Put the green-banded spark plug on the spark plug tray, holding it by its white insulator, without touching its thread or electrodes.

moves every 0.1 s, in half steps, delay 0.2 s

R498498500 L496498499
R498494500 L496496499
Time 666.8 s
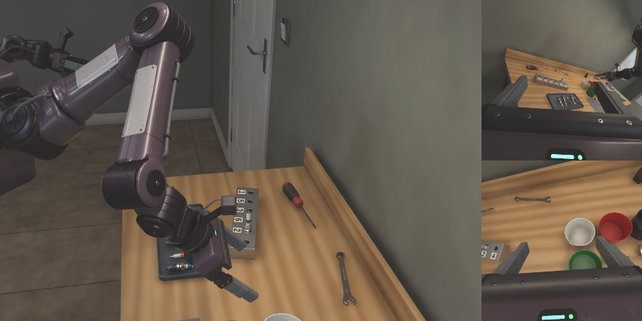C530 R509654417565573519517510402110e467559461 L404621582591507458465457417110e279641572

R496486499e500486502 L498486500e502488500
R496474499e500474500 L498472500e502474500
R498462498e500464502 L497462497e502462500
R498452498e499458506 L497454497e503458503
R498446500e496454507 L496446499e503456503
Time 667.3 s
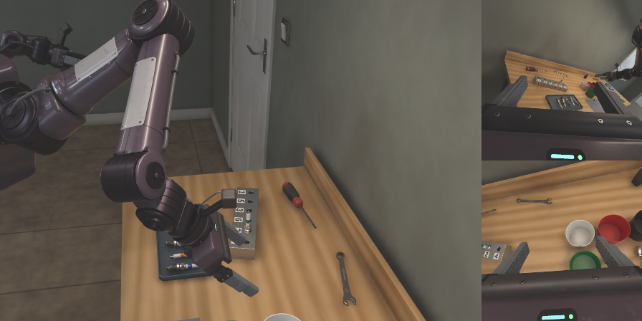C530 R509650417565573519517510402110e467556461 L404617582591507458465457417110e279638572

R496450499e496456507 L496450499e503456503
R496458499e499460504 L496460499e502460502
R498460500e500462502 L498462500e502462500
R498458500e499460504 L498460500e504460501
R498458500e499458504 L497458497e502460500
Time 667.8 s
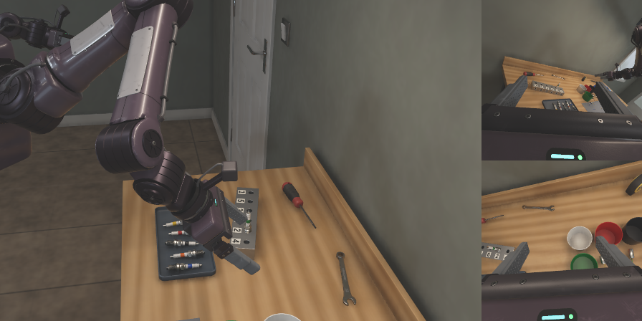C530 R509636417565573519517510402110e467542462 L404603582591507458465457417110e279624573

R496458499e500460502 L497458497e502460500
R496458499e500460502 L496460499e502460500
R497458497e500460502 L496458499e502460502
R498462498e500462502 L496460499e502460502
R498462500e500462502 L498462500e502462500
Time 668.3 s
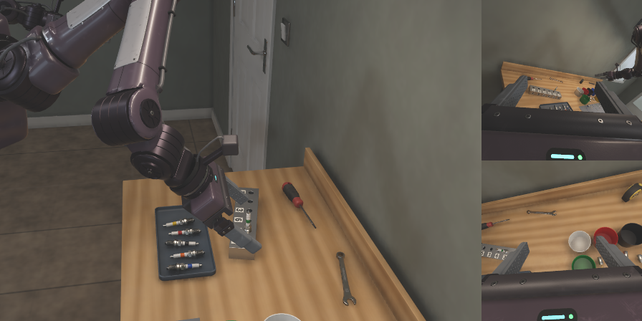C530 R508624417565573519517510402110e466530462 L404592582591507458465457417110e279612573

R498460500e500460502 L498462500e504462501
R496462499e502460502 L497462497e502460500
R496470499e505464497 L497470497e500462498
R496482499e502476498 L496482499e500476498
R498492498
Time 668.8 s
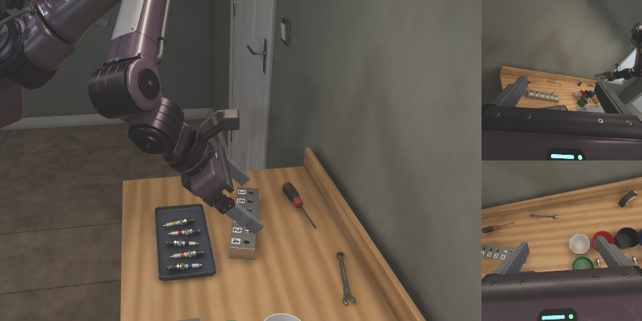C530 R508615417565573519517510402110e467520461 L404582582591507458465457417110e279602572

hold
hold
hold
hold
hold
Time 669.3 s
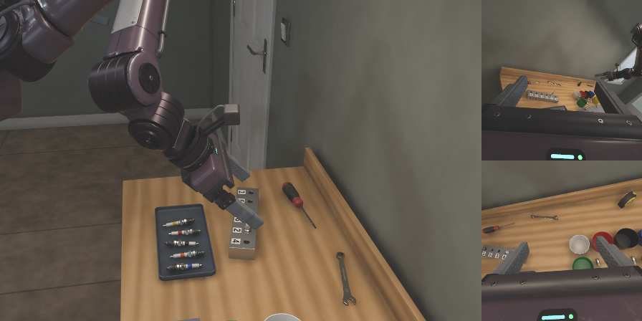C530 R509614417565573519517510402110e467519461 L404582582591507458465457417110e279601572

R497500495500504500500 L497498497
R498504489502510502500
R500510484502516502500e495494505
R501514476503524505500e493490505
R501516469503530505500e492490508
R500516461503538505500e490488510
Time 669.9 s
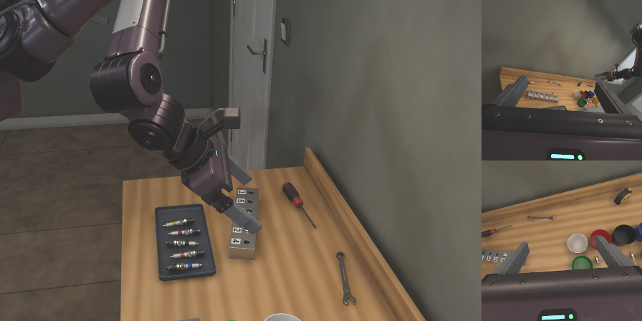C530 R509616415566574513507512401110e466518461 L404581582591507458465457417110e279601572

R500514455503544503500e487486512
R500510453502548498500e487486513
R499506449501552496500e484484515
R499498447502554492500e482484515
R500490445501554486500e483484513
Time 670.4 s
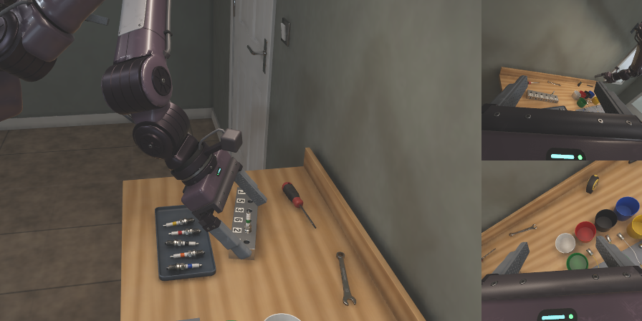C530 R510620403565575490468515407110e463514463 L404581582591507458465457417110e279601572

R498480446498552481500e483482513
R497470448499552475500e480482514
R500460453498548471500e480484514
R501450459497544467500e481484512
R501442466498538465500e479482512
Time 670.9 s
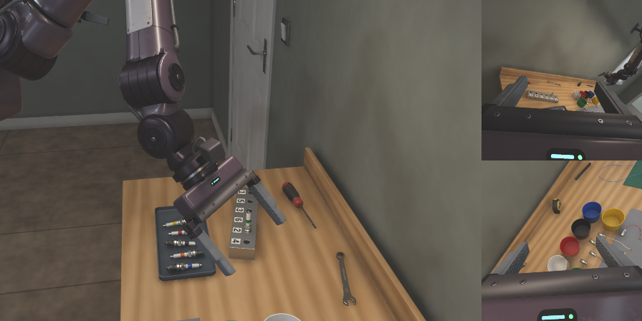C530 R511616389564564458430526433110e459510465 L404582582591507458465457417110e279601572

R500438471498532463500e481486510
R501436478496526462500e484488509
R503436484496522462500e484488507
R502438490498516465500e484490507
R501442496499512469500e487490505
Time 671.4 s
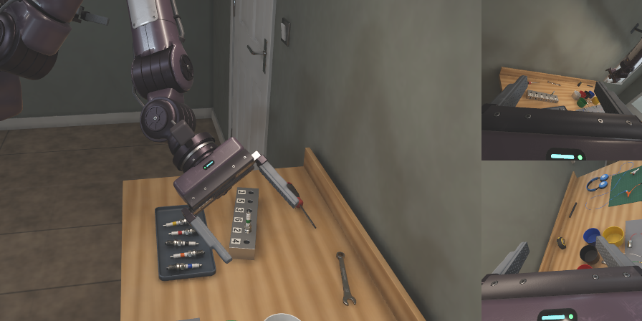C530 R512600381566541437426550455110e454506466 L404581582591507458465457417110e279601572

R500448498498508473500e491492504
R500460500498506479500
R500470500499504485500
R500480500498502489500
hold
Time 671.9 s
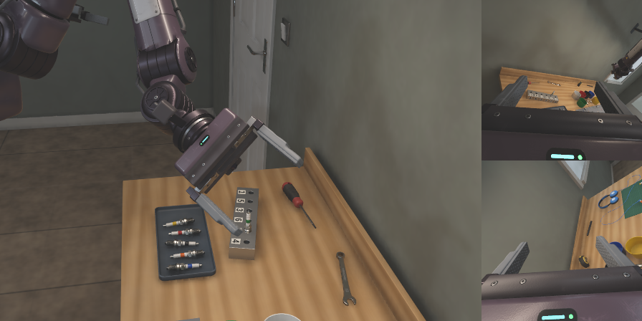C530 R513587381568524430436566461110e451504467 L404581582591507458465457417110e279601572

hold
hold
hold
R497498497
R495496497
hold
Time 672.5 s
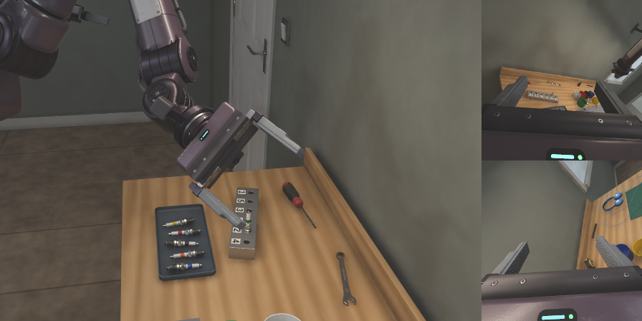C530 R513585381568520430439569461110e451504468 L404581582591507458465457417110e279601572

R497498497
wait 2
Re502504509
Re512520538
Re521536564
Re523546571
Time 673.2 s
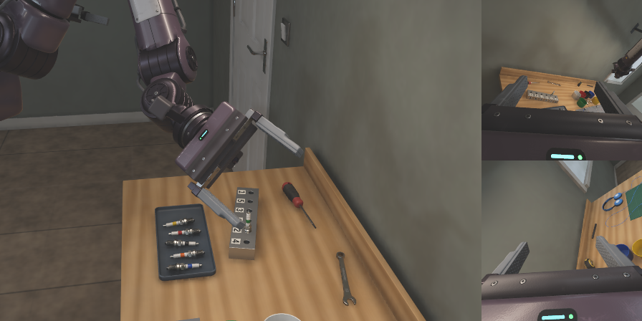C530 R513585381568520430439569461110e451504468 L404581582591507458465457417110e279601572

Re521552570
Re518558565
Re515562563
Re514566558
Re512570556
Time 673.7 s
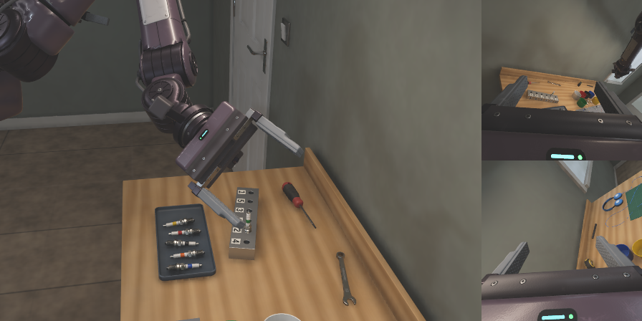C530 R513585381568520430439569461110e458520489 L404581582591507458465457417110e279601572

Re509572551
Re506576546
Re503580542
Re500580537
Re500586529
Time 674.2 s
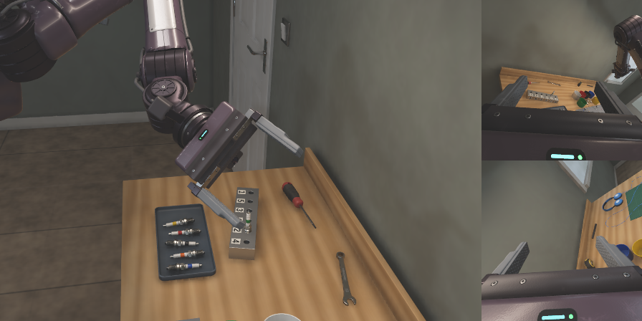C530 R513585381568520430439569461110e461541502 L404581582591507458465457417110e278601572

Re496586526
Re494584519
Re490586516
Re488588510
Re485590501
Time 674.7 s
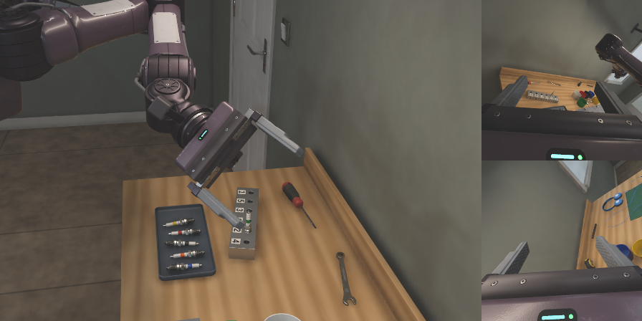C530 R513585381568520430439569461110e460564507 L404582582591507458465457417110e278601572

Re484586499
Re481584492
Re479584485
Re476586480
Re475580474
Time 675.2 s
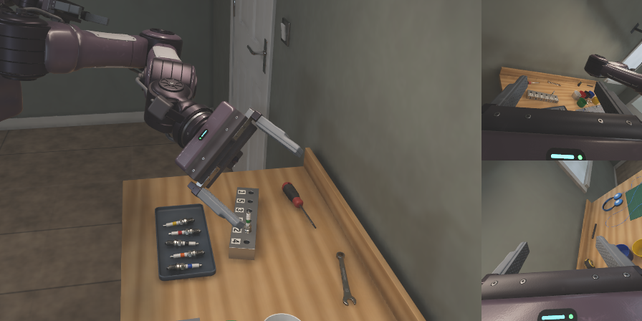C530 R513585381568520429439569461110e457583506 L404581582591507458465457417110e278601572

Re474576470
Re473574465
Re472572459
Re469568454
R498500500497498503460e469558454
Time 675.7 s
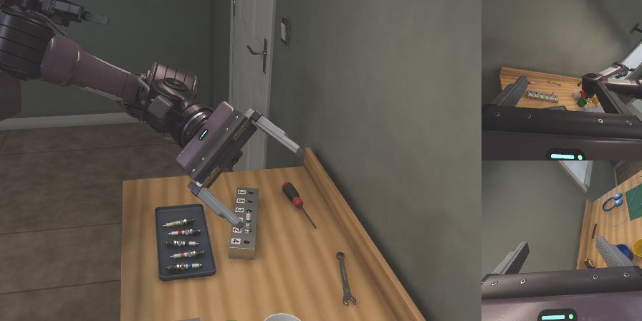C530 R513585381568520429439569461110e450609495 L404581582591507458465457417110e279601572

R499504504487494513460e472542469
R498508510476490525460
R498512518465484539500e463534482
R499514524452480549500e445550459
R498520528444476557460e435554451
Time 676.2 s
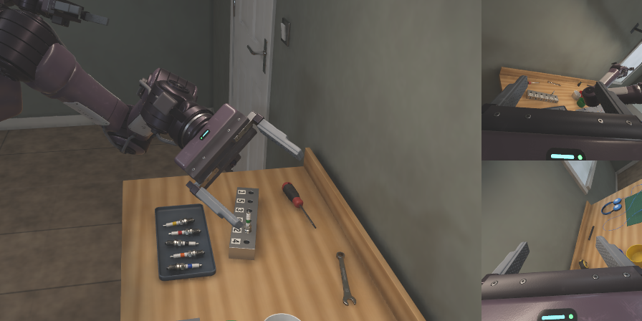C530 R513586383569521431433553449108e441622487 L404581582591507458465457417110e279601572

R497522530439472562460e437546453
R497522530435470563464e437538453
R497524530433470563500e437534451
R497524532433470561500e437528449
R499524533433470561500e440522448
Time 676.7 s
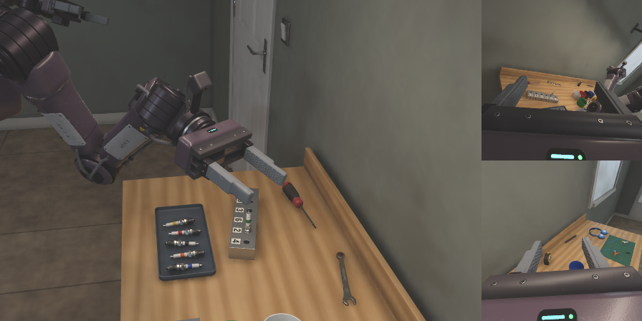C530 R512592391573523436441475423051e423634473 L404581582591507458465457417110e279601572

R497524532432468559500e442516446
R497526532432468559500e443512444
R497526532430466558500e447506441
R497526532430466556500e449502442
R497526534429466554500e454498441
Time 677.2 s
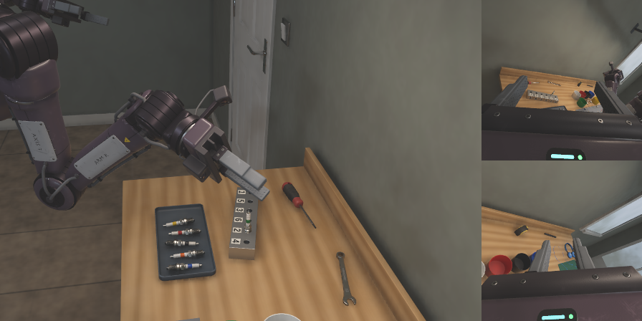C530 R512599401577526442495411454036e407638457 L404581582591507458465457417110e279601572

R497526534429464554500e458494440
R497526534427464552500e462490440
R497526534428464550500e466486439
R495528534428464550500e473484439
R495528534426462549500e478482442
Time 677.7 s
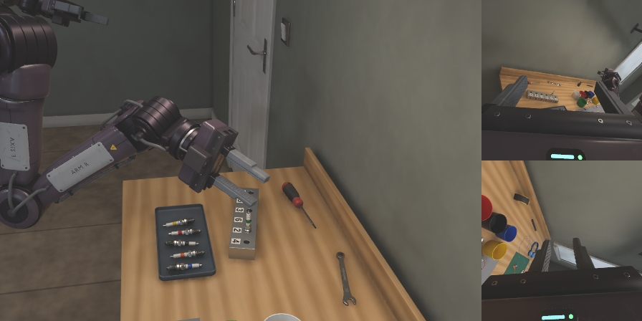C530 R511606411581529449547416526036e395636440 L404581582591507458465457417110e279601572

R496528536424460547500e482480443
R494528536425460545500e488476442
R494528536425460543500e494474443
R494530538425460543500e499474449
R494530538423458540500e505474450
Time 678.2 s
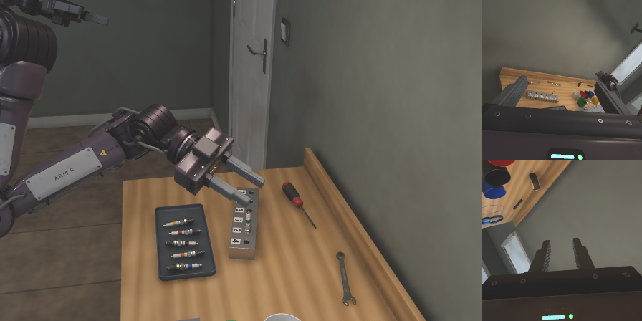C530 R510614422584533457550483585036e389630424 L404581582591507458465457417110e279601572

R494532538422458538500e509474451
R494532538422458536500
R494530538422456536500e511480468
R491532539423456534500e512484474
R491532541421454532500e519482469
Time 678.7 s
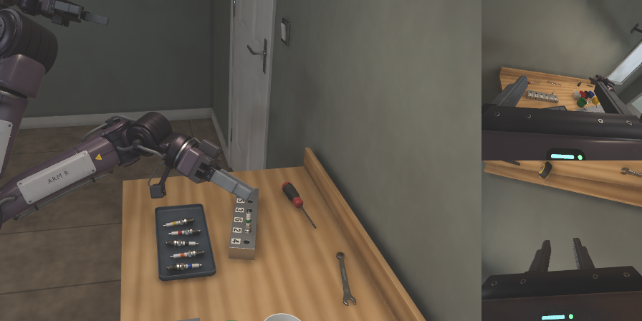C530 R509623433587536466506560579036e391623411 L404581582591507458465457417110e279601572

R491534539421452532500
R493534539422452530500
R492534543423452526500
R491536543423450524500
R490538545421448524500e545476473
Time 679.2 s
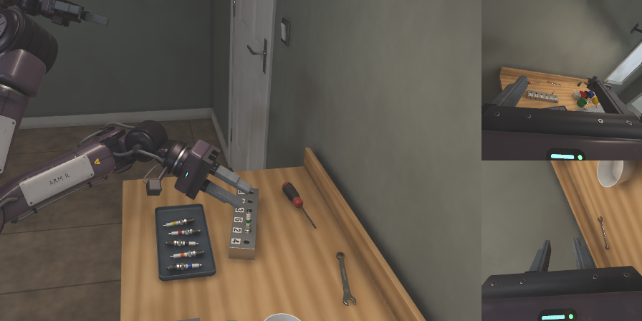C530 R506632445588541477460591509036e398617403 L404581582591507458465457417110e279601572

R490538547422448522500e551480474
R490538547424446518500
R487542548424444518500
R486544552425442514500
R487548559428440513500
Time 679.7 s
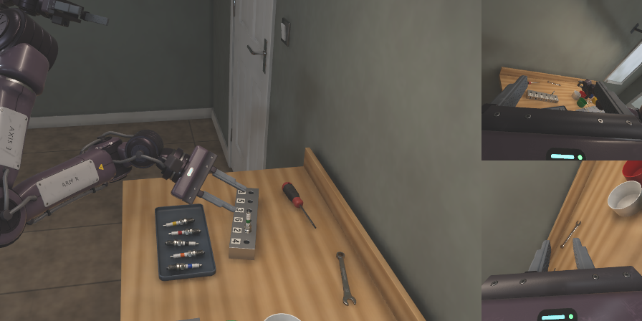C530 R504643458588546489461557428036e410611397 L404581582591507458465457417110e279601572

R486558564434438512500
R486564573446438511500
R485568579471448512500
R487568577493458515500
R492562564499460516500
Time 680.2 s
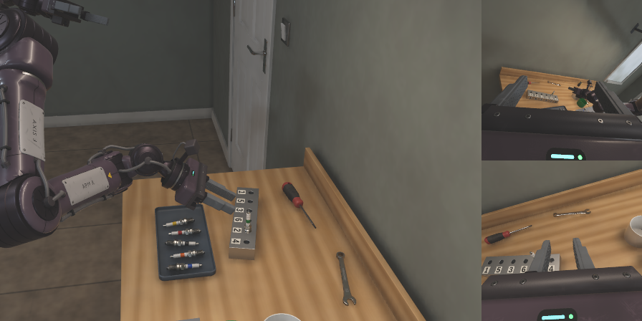C530 R501659476584554509511500401036e425606396 L404581582591507458465457417110e279601572

R497548549499464514500
R501534531499470512500
R505520515500478510500
R501508504
R500500502500498502500
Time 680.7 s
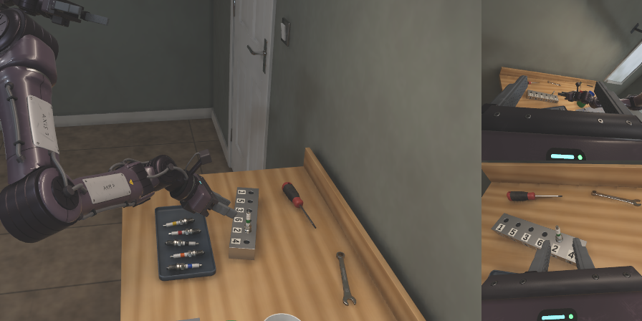C530 R500673490570564532542499409036e431603396 L404581582591507458465457417110e279601572

hold
R498498500
R502500500
R509510504
R519518508
